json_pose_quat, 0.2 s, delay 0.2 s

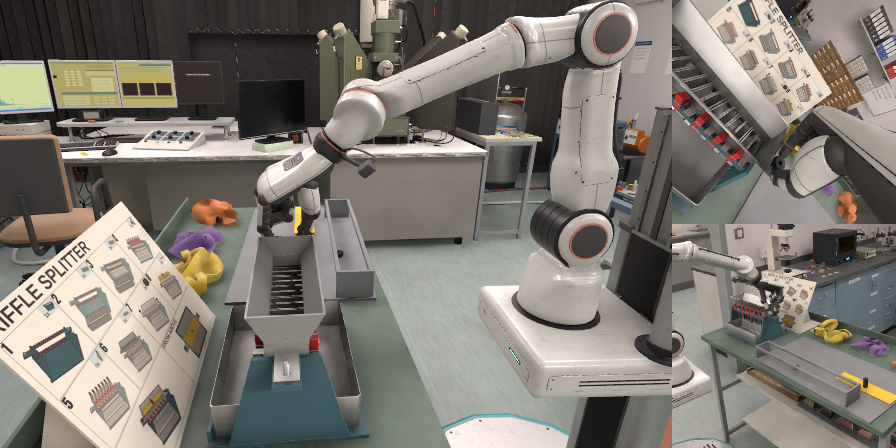R 624 -7 181, 4 -26 -97, 99 17 0, 10, tips 22 45 177, 21 90 178, 9 63 92, -15 60 82, -31 58 74. Base. Camera 562 785 509, -4 -94 -35, -100 4 1
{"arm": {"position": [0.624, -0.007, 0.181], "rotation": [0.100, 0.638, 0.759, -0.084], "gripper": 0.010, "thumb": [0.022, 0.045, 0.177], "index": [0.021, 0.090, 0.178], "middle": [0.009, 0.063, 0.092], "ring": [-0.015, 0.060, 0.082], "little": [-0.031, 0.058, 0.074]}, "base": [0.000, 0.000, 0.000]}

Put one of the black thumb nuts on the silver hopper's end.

{"arm": {"position": [0.624, -0.007, 0.180], "gripper": 0.000, "thumb": [0.023, 0.051, 0.175], "index": [0.022, 0.084, 0.177], "middle": [0.009, 0.063, 0.091], "ring": [-0.015, 0.060, 0.081], "little": [-0.030, 0.059, 0.074]}}
